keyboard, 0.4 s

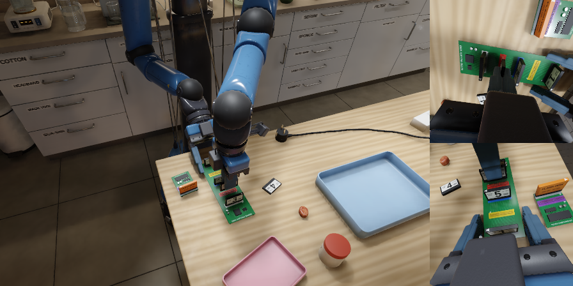R -1 565 492, 32 57 -76, -92 0 -39, 72. L 34 537 412, 0 100 0, -38 0 92, 5. Camera 1445, 0 70 72, 100 0 0

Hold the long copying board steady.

R> x14 L> f3 s1 x5
